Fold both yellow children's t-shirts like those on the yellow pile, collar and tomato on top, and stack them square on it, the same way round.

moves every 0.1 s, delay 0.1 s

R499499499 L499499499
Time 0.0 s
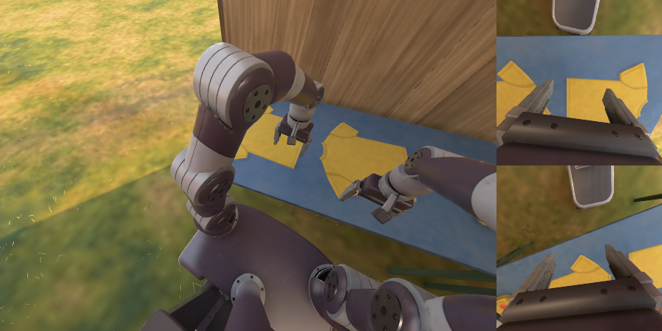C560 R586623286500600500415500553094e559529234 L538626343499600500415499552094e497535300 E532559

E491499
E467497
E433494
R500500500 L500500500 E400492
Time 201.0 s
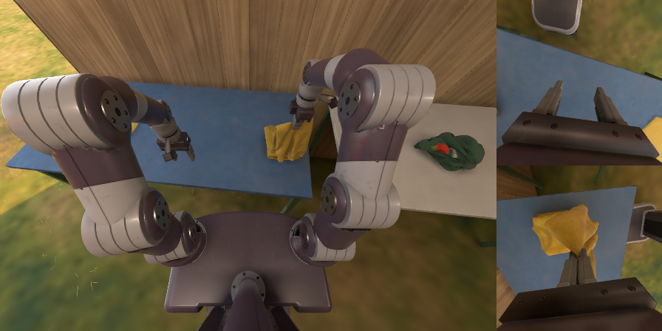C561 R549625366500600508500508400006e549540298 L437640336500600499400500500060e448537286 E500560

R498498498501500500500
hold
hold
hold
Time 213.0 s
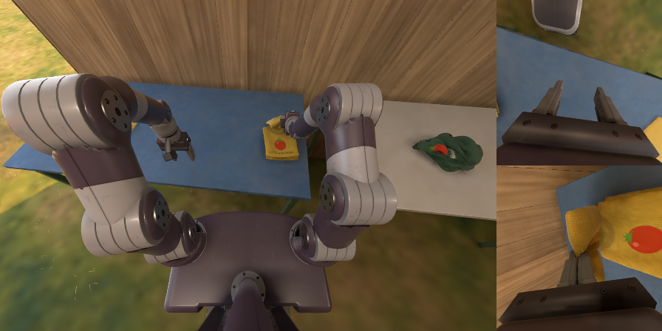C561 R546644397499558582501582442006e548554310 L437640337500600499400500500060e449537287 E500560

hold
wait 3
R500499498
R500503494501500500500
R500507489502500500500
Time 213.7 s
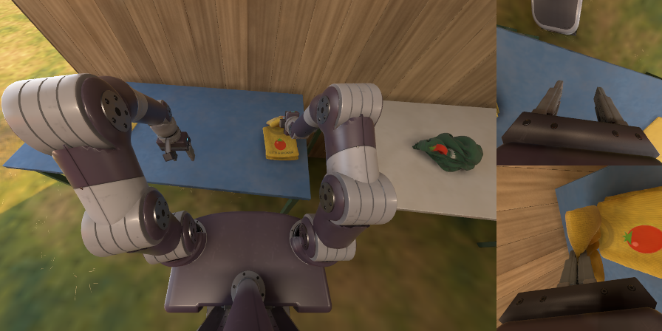C561 R546645396499558582501582442006e548554310 L437640337500600499400500500060e449537287 E500560

R500509486503500500500
R501509486503500500500
R501509487503500500500
R500509487503500500500
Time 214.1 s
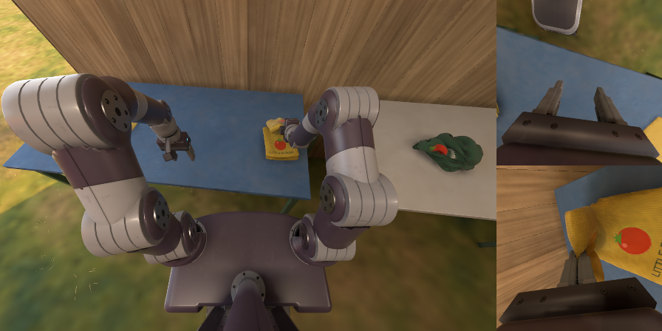C561 R546650390498554584501584446006e548557310 L437640337500600499400500500060e449537287 E500560

R500510488503500500500
R500510489503500500500
R501511488503500500500
R501511488503500500500
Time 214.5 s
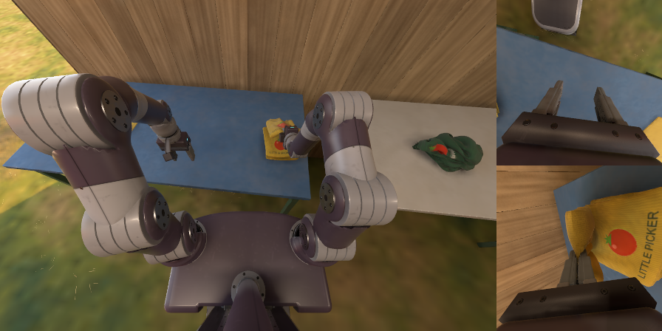C561 R547655385498550586501586450006e548560312 L437640337500600499400500500060e449537287 E500560

R500511489502500500500
R500512489502500500500
R500513488503500500500
R501515488504500500500
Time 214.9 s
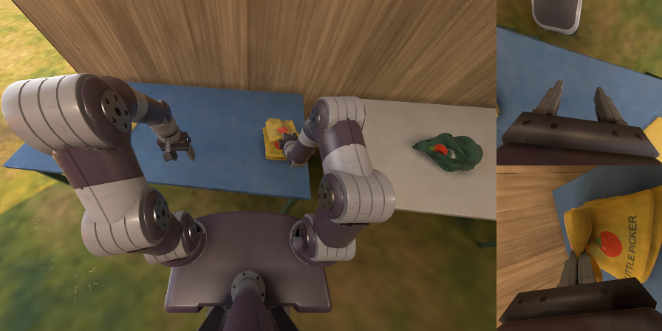C561 R546660381498548588501588452006e548565314 L437640337500600499400500500060e449537287 E500560

R501516488504500500500
R500516489504500500500
R500515491503500500500
R500513493
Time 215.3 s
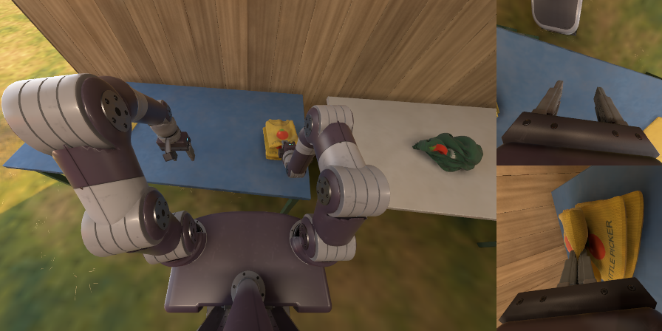C561 R547667377498543590501590457006e548574318 L437640337500600499400500500060e449537287 E500560

R500512494501500500500
R500512494502500500500
R501512494
R501511495501500500500
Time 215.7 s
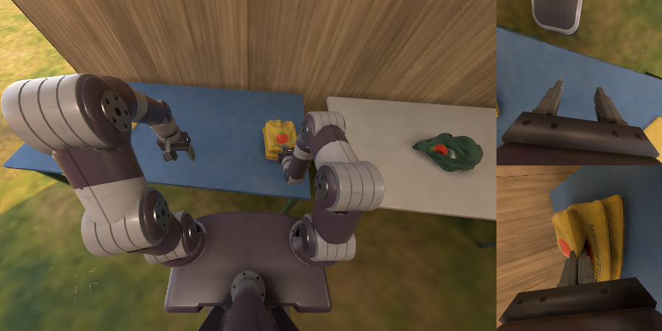C561 R547673375498541591501591459006e548580320 L437640337500600499400500500060e449537287 E500560

R500507497
hold
hold
hold
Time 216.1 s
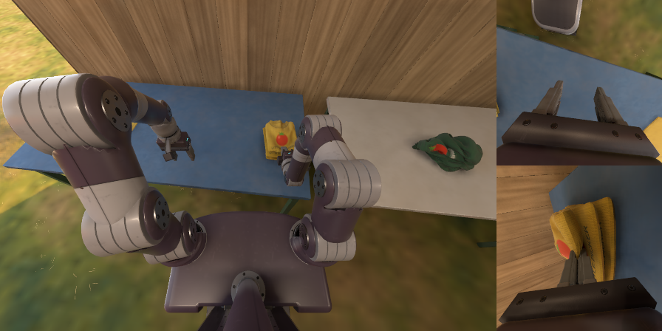C561 R547674375498540591501592460006e548583321 L437640337500600499400500500060e449537287 E500560

hold
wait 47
R501498500
R501496500499500500514
R501493501
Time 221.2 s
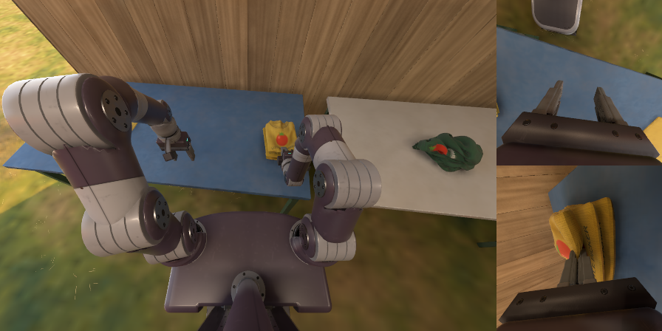C561 R547673375498540591501591460019e548581320 L437640337500600499400500500060e449537287 E500560

R500496500
R500495501
hold
hold
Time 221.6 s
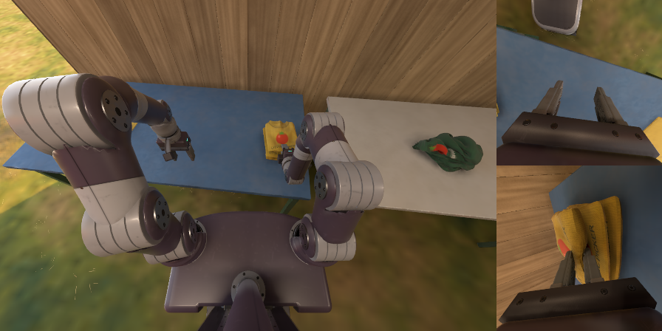C561 R547672375498542591501591458020e548579319 L437640337500600499400500500060e449537287 E500560

hold
R501499495
R501499490
R500499488
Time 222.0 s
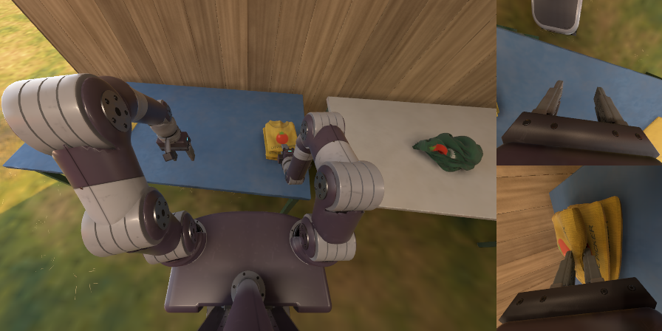C561 R547672374498542591501591458020e548579319 L437640337500600499400500500060e449537287 E500560

R500499488
R500500488
R500500488
R500499488
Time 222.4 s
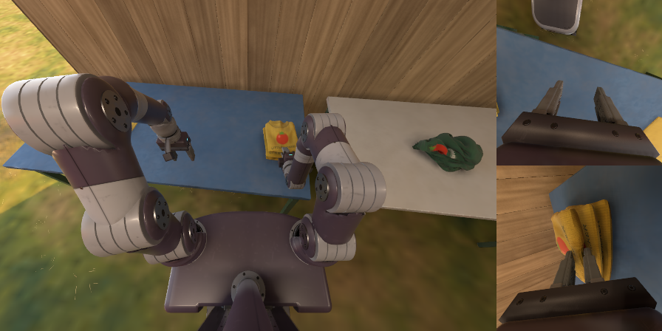C561 R547672369498541591501591459020e548579318 L437640337500600499400500500060e449537287 E500560

R501499488
R501499489
R500500488
R500500488
